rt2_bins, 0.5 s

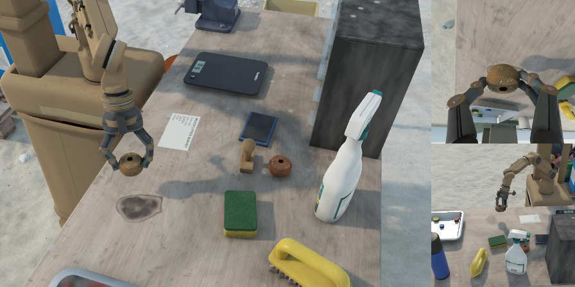R 328 -352 76, 15 -27 -95, 88 48 0, 46, tips 0 -31 122, 10 29 123, -10 29 123. Camera 659 -828 683, -21 68 -71, 96 29 0

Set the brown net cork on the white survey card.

0 143 213 129 129 130 66 182 128 128 128 128 128 128 128 128 128
